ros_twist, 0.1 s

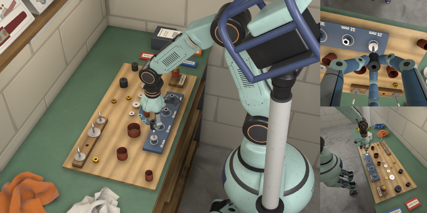R 375 -34 144, -1 0 -100, 34 94 0, 19, tips 0 -17 146, 15 9 145, -16 9 146. Base. Camera 47 1005 1268, 20 -69 -69, -96 -28 0

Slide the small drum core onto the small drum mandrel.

twist: {linear: {x: -0.003, y: -0.002, z: -0.091}, angular: {x: 0.00, y: 0.00, z: 0.00}}
gripper: {position: 0.004}
thumb: {thumb_x: 0.000, thumb_y: 0.000, thumb_z: 0.000}
index: {index_x: 0.000, index_y: 0.000, index_z: 0.000}
middle: {middle_x: 0.000, middle_y: 0.000, middle_z: 0.000}
cmd_vel: {linear: {x: 0.000, y: 0.000}, angular: {z: 0.00}}
